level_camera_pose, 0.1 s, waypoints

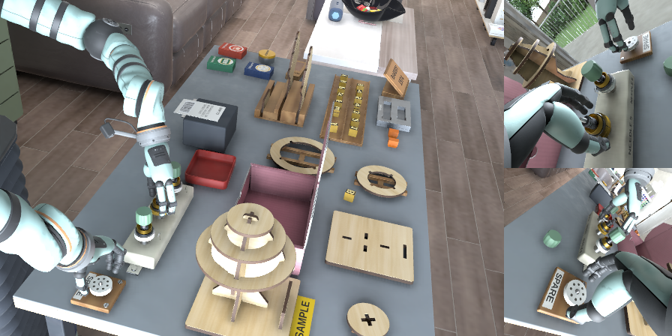R -191 687 599, 0 100 0, 52 0 85, 51, tips 12 8 104, 20 71 106, 5 71 105. L -117 664 783, 0 100 0, -52 0 85, 50, tips 13 -8 104, 20 -70 105, 5 -70 105. Camera 732, 6 58 81, 99 -10 0
R452672400500600500552500585051t500500500i500500500m500500500 L471666446500600500448500585050t500500500i500500500m500500500

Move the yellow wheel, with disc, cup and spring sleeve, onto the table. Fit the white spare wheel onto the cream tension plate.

R452673400500600500552500585048t501504500i500501499m500499500 L471667446500600500448500585045t500495500i500502500m500502500
